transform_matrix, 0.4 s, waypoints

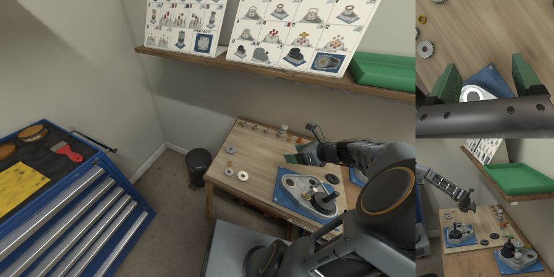R 460 -61 947, 41 52 -75, 79 -61 0, 75. Base. Camera 17 189 1408, 67 19 -72, 28 -96 0
matrix: 0.457 0.790 0.409 0.460 0.590 -0.613 0.525 -0.061 0.665 0.001 -0.747 0.947; gripper: 0.075
base: 0.000 0.000 0.000

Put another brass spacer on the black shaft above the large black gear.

matrix: 0.431 0.830 0.354 0.572 0.642 -0.558 0.526 0.036 0.634 0.001 -0.773 0.931
